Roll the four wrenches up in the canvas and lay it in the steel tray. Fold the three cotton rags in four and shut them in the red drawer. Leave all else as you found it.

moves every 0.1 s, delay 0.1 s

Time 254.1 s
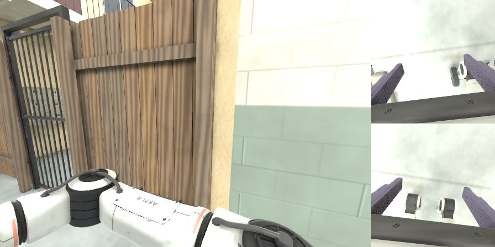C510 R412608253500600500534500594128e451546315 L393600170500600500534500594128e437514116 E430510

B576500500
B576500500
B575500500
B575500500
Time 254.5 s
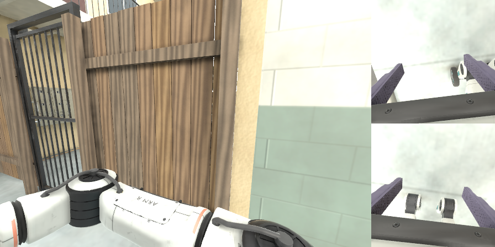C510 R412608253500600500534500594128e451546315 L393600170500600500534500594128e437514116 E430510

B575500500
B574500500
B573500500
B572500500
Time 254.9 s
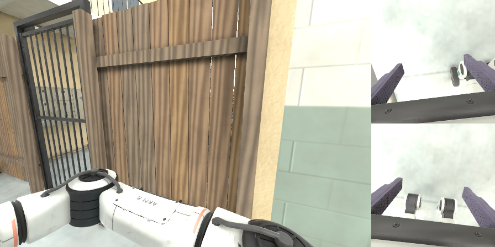C510 R412608253500600500534500594128e452546315 L393600170500600500534500594128e437514116 E430510

B571500500
B569500501
B568500501
B566500500
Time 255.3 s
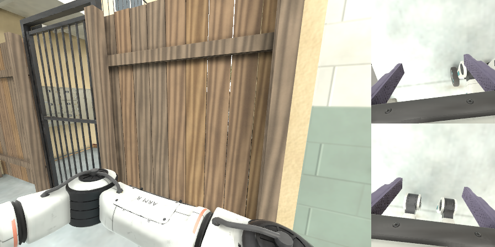C510 R412608253500600500534500594128e452546315 L393600170500600500534500594128e437514116 E430510

B565500500
B563500500
B561500500
B559500500
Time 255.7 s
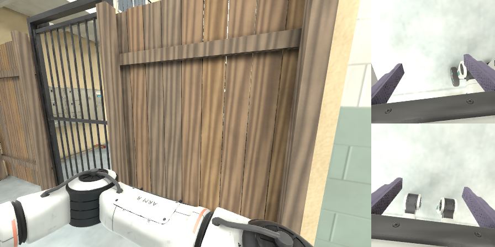C510 R412608253500600500534500594128e452546315 L393600170500600500534500594128e438514116 E430510

B557500500
B554500500
B551500500
B549500500
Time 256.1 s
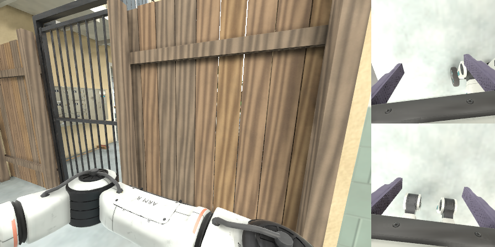C510 R412608253500600500534500594128e453546315 L393600170500600500534500594128e438514116 E430510

B547500500
B544500500
B541500500
B539500501
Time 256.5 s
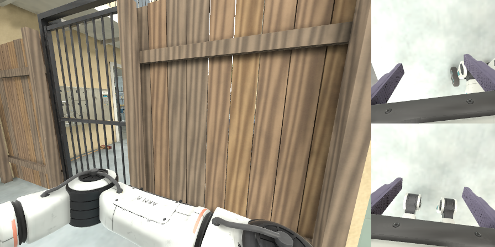C510 R412608253500600500534500594128e453546314 L393600170500600500534500594128e439514116 E430510

B536500501
B532500500
B529500500
B526500500
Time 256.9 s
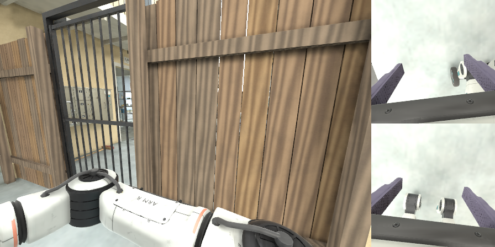C510 R412608253500600500534500594128e454546314 L393600170500600500534500594128e439514116 E430510

B523500500
B520500500
B517500500
B513500500
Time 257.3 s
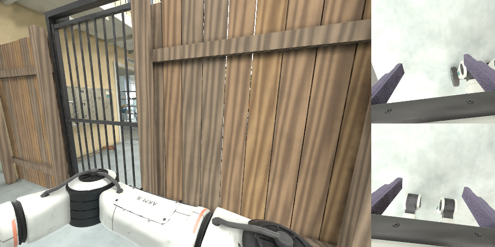C510 R412608253500600500534500594128e454546314 L393600170500600500534500594128e440514115 E430510

B509500500
B506500500
B503500500
B505500500
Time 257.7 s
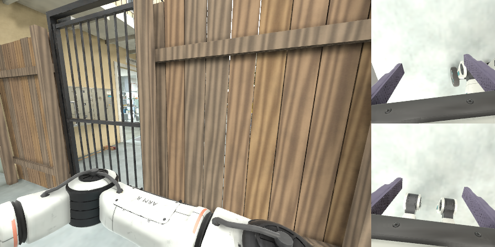C510 R412608253500600500534500594128e455546314 L393600170500600500534500594128e441514115 E430510

B512500500
B523500500
B533500500
B543500500
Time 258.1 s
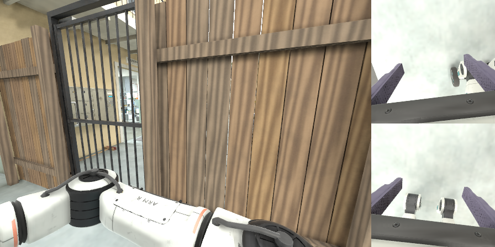C510 R411608253500600500534500594128e453546315 L393600170500600500534500594128e438514116 E430510

B551500501
B557500501
B562500501
B565500500
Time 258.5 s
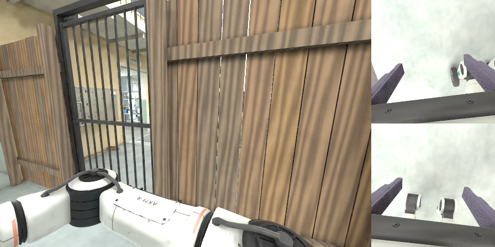C510 R412608253500600500534500594128e455546314 L393600170500600500534500594128e441514115 E430510

B566500500
B565500501
B563500501
B559500500
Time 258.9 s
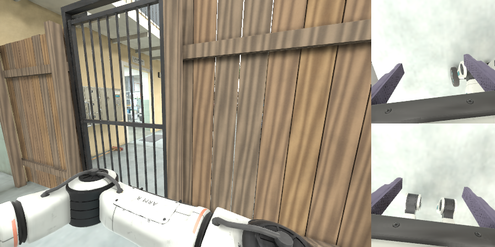C510 R412608253500600500534500594128e452546315 L393600170500600500534500594128e437514116 E430510

B553500500
B546500501
B537500501
B527500500
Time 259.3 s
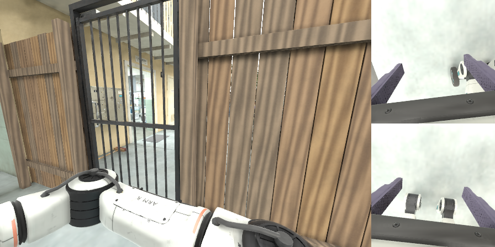C510 R412608253500600500534500594128e454546314 L393600170500600500534500594128e439514116 E430510

B517500500
hold
hold
hold
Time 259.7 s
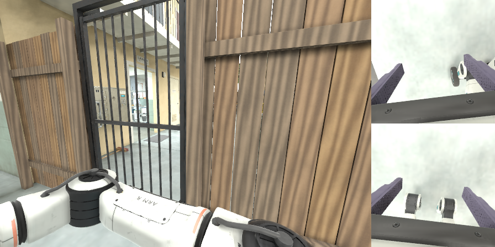C510 R412608253500600500534500594128e456546314 L393600170500600500534500594128e441514115 E430510

hold
hold
hold
hold
E493500
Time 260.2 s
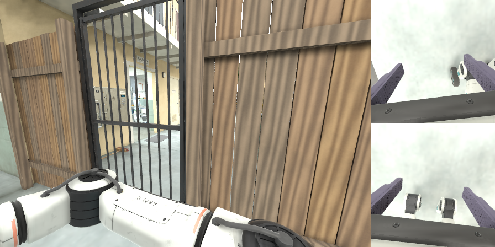C510 R412608253500600500534500594128e455546314 L393600170500600500534500594128e441514115 E430510

E477500
E461500
E459500
hold
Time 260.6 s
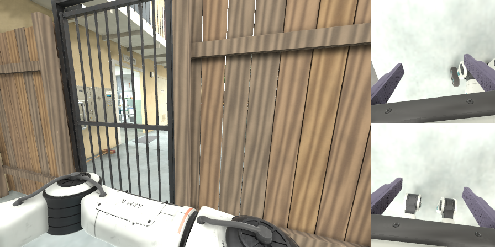C510 R409608242500600500522500598128e445546307 L401600157500600500522500597128e455514108 E423510

hold
hold
hold
hold
hold
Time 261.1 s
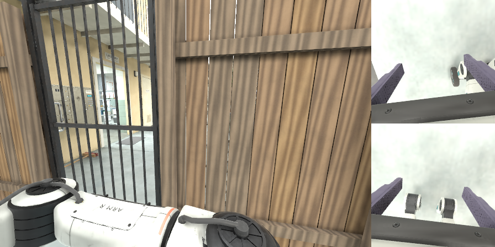C510 R408608237500600500517500599128e441546305 L405600153500600500518500598128e461514106 E420510

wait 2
B503500500
B507500500
B512500500
B517500500
B521500500
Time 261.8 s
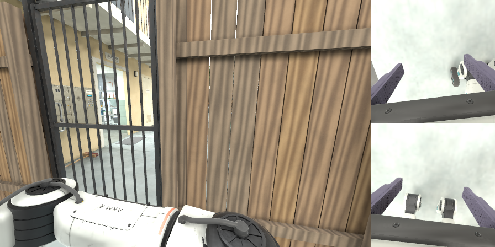C510 R408608237500600500517500599128e440546305 L404600153500600500518500598128e459514107 E420510

B525500500
B529500500
B533500500
B537500500
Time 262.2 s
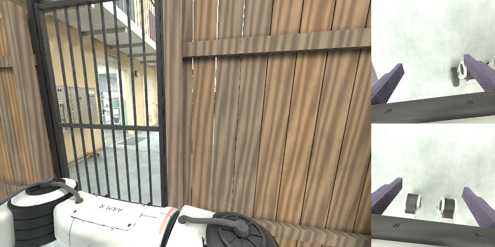C510 R408608237500600500517500599128e441546305 L404600153500600500518500598128e461514106 E420510

B541500500
B545500500
B548500500
B551500500
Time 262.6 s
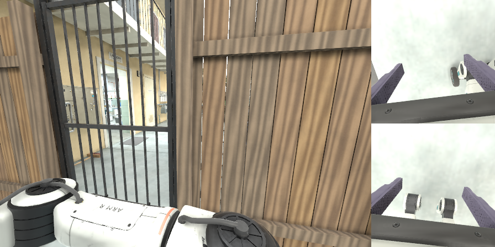C510 R408608237500600500517500599128e441546305 L404600153500600500518500598128e461514106 E420510

B555500500
B558500500
B560500500
B562500500
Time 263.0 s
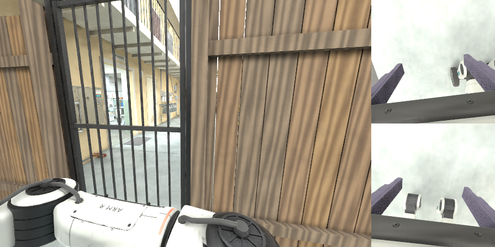C510 R408608237500600500517500599128e438546305 L405600153500600500518500598128e457514107 E420510

B565500500
B567500500
B569500500
B571500500
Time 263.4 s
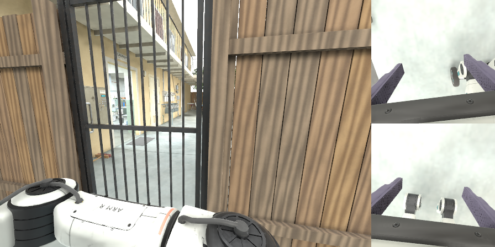C510 R408608237500600500517500599128e441546305 L405600153500600500518500598128e461514106 E420510

B572500501
B573500501
B574500500
B574500500
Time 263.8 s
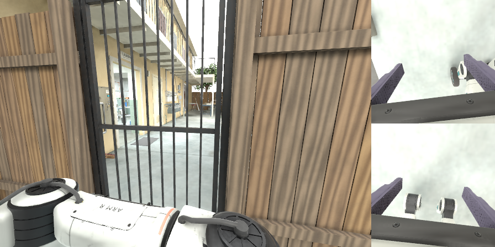C510 R408608237500600500517500599128e437546305 L404600153500600500518500598128e457514107 E420510

B574500500
B575500500
B575500500
B574500500
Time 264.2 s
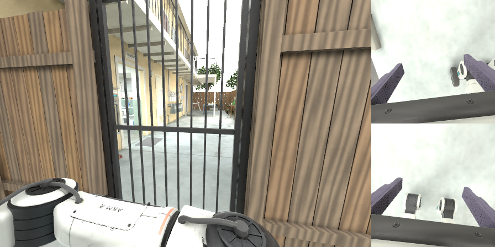C510 R408608237500600500517500599128e441546305 L404600153500600500518500598128e461514106 E420510

B573500500
B572500500
B571500500
B569500500
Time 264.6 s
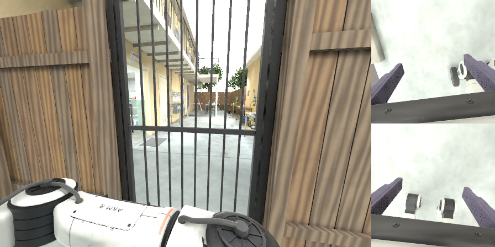C510 R408608237500600500517500599128e437546305 L405600153500600500518500598128e457514107 E420510

B567500500
B566500500
B564500500
B561500500
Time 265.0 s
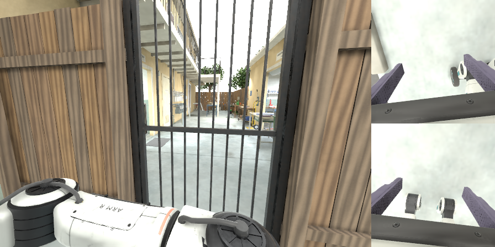C510 R408608237500600500517500599128e437546305 L405600153500600500518500598128e457514107 E420510

B558500500
B555500500
B552500500
B549500500
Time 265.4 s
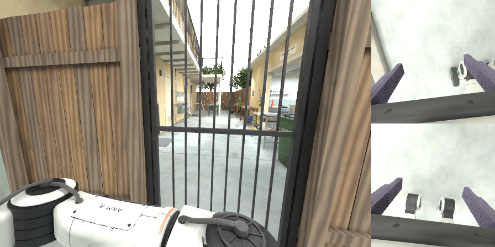C510 R408608237500600500517500599128e441546305 L405600152500600500518500598128e461514106 E420510

B545500500
B542500500
B538500500
B534500500
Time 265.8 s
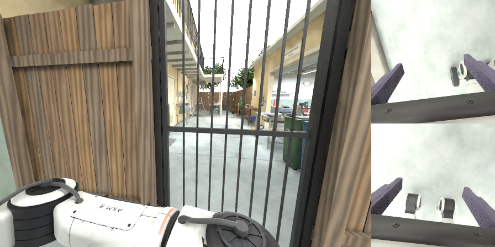C510 R408608237500600500517500599128e439546305 L405600153500600500518500598128e459514107 E420510

B530500500
B526500500
B522500500
B518500500
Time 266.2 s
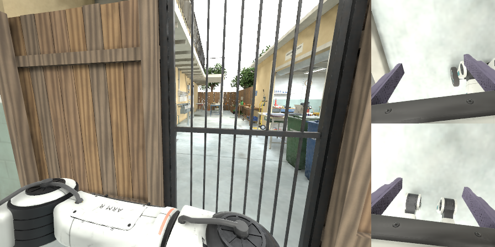C510 R408608237500600500517500599128e440546305 L405600152500600500518500598128e460514107 E420510

B513500500
B509500500
hold
hold
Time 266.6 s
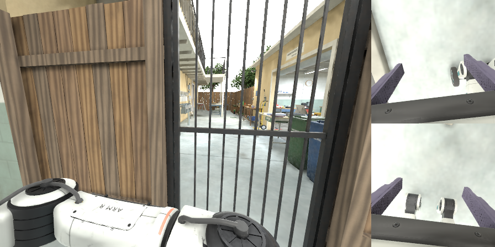C510 R408608237500600500517500599128e441546305 L405600152500600500518500598128e461514106 E420510

hold
hold
hold
E502500
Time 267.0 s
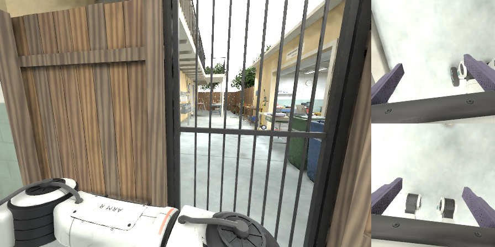C510 R408608237500600500517500599128e441546305 L405600152500600500518500598128e461514106 E420510

E516501
E542502
E574505
E605507
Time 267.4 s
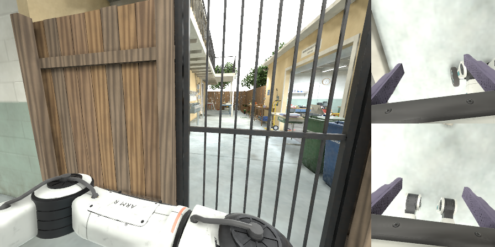C510 R411607251500600500531500595128e453546312 L395600167500600500532500595128e444514113 E428511

E630508
E647509
E654509
E652510
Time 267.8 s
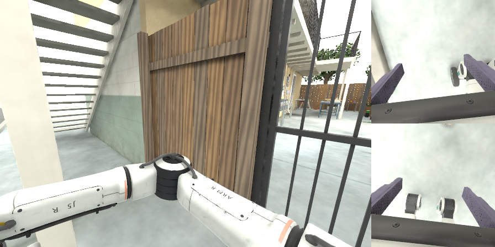C512 R440607297500600500580500560128e510545324 L380599237500600500580500560128e389513165 E463513

E640509
E619508
E590505
E555503
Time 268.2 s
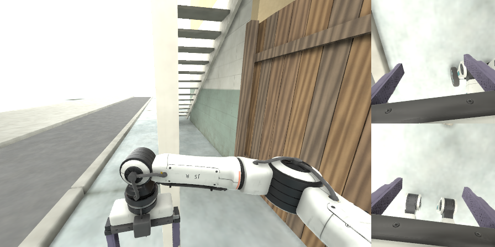C514 R486606318500600500600500510128e559544305 L403598299500600500600500509128e374512233 E495515

hold
hold
hold
hold
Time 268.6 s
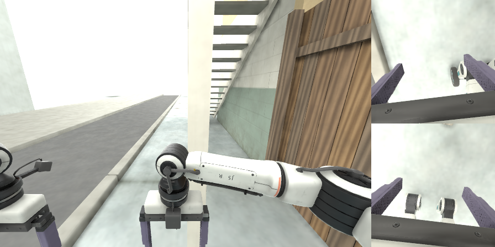C514 R494606319500600500600500500128e566544299 L410598308500600500600500500128e375512245 E500515

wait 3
B500500497
B500500492
B500500485
B500500478
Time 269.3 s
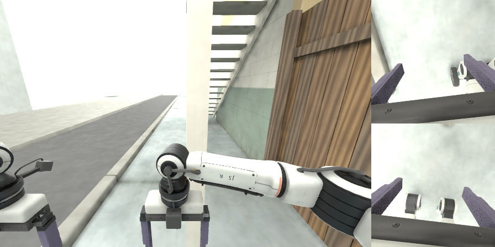C514 R494606319500600500600500500128e567544299 L410598308500600500600500500128e375512245 E500515

B500500472
R501500500 B500500466
L501500501 B500500459
B500500453
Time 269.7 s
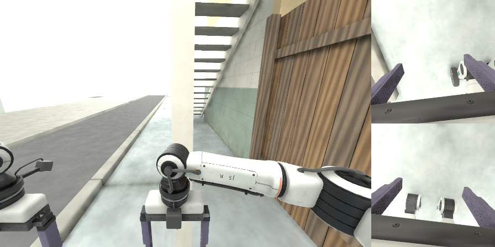C514 R495606319500600500600500500128e567544299 L410598308500600500600500500128e375512245 E500515

B500500448
B500500443
B500500438
B500500433
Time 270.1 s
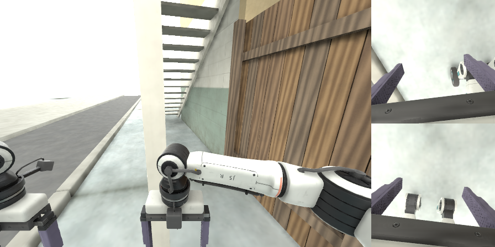C514 R495606319500600500600500500128e567544299 L411598308500600500600500500128e375512245 E500515

R501500500 B500500430
B500500426
B500500423
L501500500 B500500421
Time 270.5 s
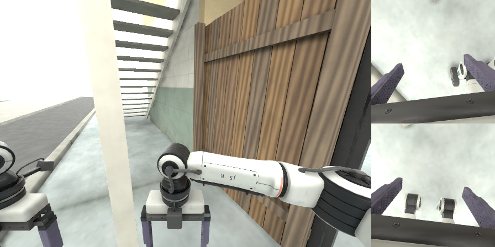C514 R495606319500600500600500500128e564544301 L411598308500600500600500500128e374512241 E500515

B500500419
B500500417
B500500416
B500500416
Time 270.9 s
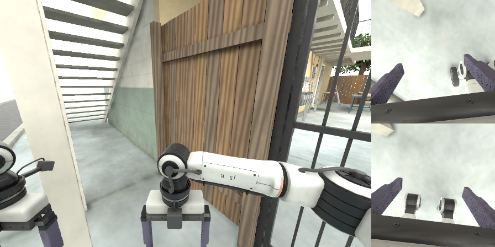C514 R495606319500600500600500500128e567544299 L411598308500600500600500500128e375511245 E500515

B500500417
B500500418
B500500419
B500500420
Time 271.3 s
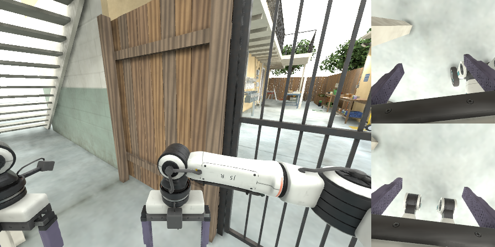C514 R495606319500600500600500500128e567544299 L411598308500600500600500500128e375511245 E500515

B500500423
B500500426
B500500429
B500500433
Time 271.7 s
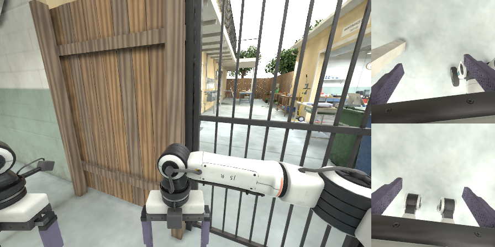C514 R495606319500600500600500500128e567544299 L411598308500600500600500500128e375511245 E500515

B500500438
L499500500 B500500443
B500500447
R499500500 B500500453
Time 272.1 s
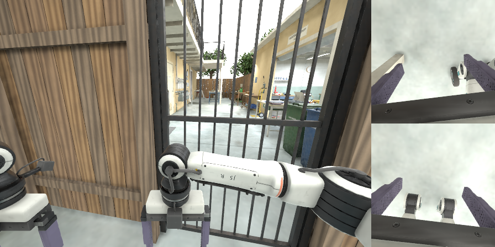C514 R495606319500600500600500500128e567544299 L411598308500600500600500500128e375512245 E500515

B500500459
B500500465
B500500471
B500500478
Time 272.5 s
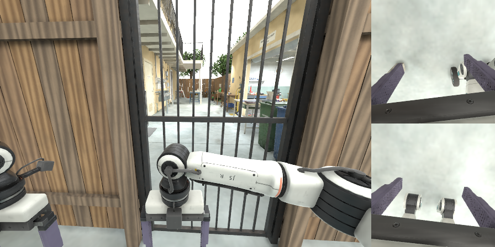C514 R495606319500600500600500500128e567544299 L411598308500600500600500500128e375512245 E500515

L499500499 B500500485
R499500500 B500500491
hold
hold
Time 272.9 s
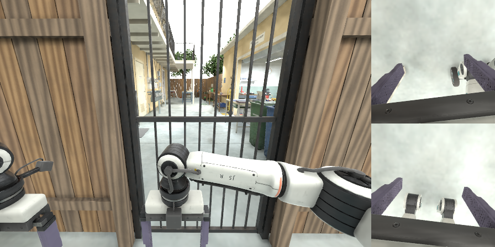C514 R494606319500600500600500500128e567544299 L410598308500600500600500500128e375512245 E500515

hold
B502500500
B508500499
B519500499
B531500500
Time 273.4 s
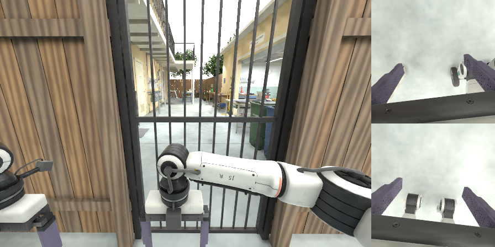C514 R494606319500600500600500500128e566544299 L410598308500600500600500500128e375512245 E500515

B541500500
B549500500
B556500500
B561500500
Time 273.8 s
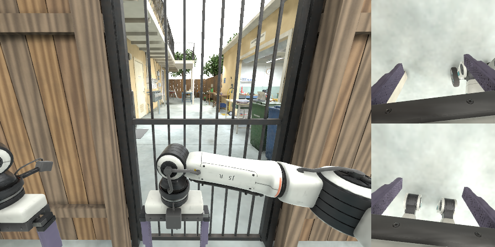C514 R494606319500600500600500500128e566544299 L410598308500600500600500500128e375512245 E500515

B565500500
B566500500
B565500499
B562500499
